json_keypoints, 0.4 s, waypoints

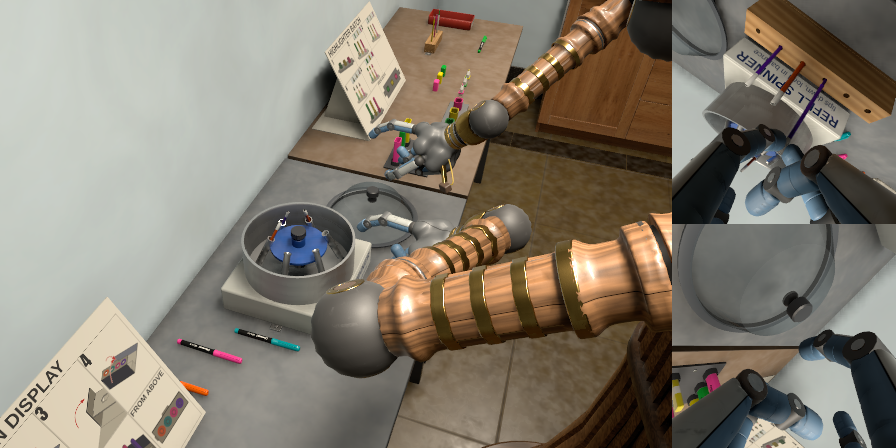R 457 -582 954, 65 -29 -70, 64 -29 71, 47, tips 0 31 133, 34 0 179, 0 97 179, -34 0 179. L 447 -208 973, 63 -32 -71, -63 32 -71, 47, tips 0 -30 133, 11 0 178, 0 -97 179, -10 0 178. Base. Camera 454 676 1829, 9 -75 -65, -99 -14 2
{"right": {"points": [379.5, -547.7, 1038.4, 435.8, -572.4, 930.1, 479.0, -591.5, 977.7], "thumb": [0.0, 30.9, 133.4], "index": [34.3, -0.2, 179.0], "middle": [0.1, 97.5, 178.7], "ring": [-34.3, 0.5, 178.6]}, "left": {"points": [371.6, -169.1, 1058.0, 425.7, -197.0, 949.3, 468.0, -218.7, 996.6], "thumb": [0.0, -30.4, 133.2], "index": [10.9, 0.2, 178.5], "middle": [-0.1, -97.0, 178.9], "ring": [-10.3, -0.1, 178.2]}, "base": [0.0, 0.0, 0.000]}

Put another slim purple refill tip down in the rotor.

{"right": {"points": [379.4, -547.6, 1038.4, 435.6, -572.2, 929.9, 479.1, -591.5, 977.7], "thumb": [0.0, 30.8, 133.7], "index": [34.5, -0.2, 178.9], "middle": [0.1, 97.1, 178.5], "ring": [-34.4, 0.4, 178.5]}, "left": {"points": [384.6, -186.0, 1143.3, 442.2, -201.8, 1034.0, 482.9, -228.7, 1079.8], "thumb": [0.0, -30.9, 133.0], "index": [5.8, 1.0, 175.9], "middle": [-0.1, -96.8, 178.7], "ring": [-5.1, -1.0, 175.5]}, "base": [-0.1, -0.1, 0.000]}
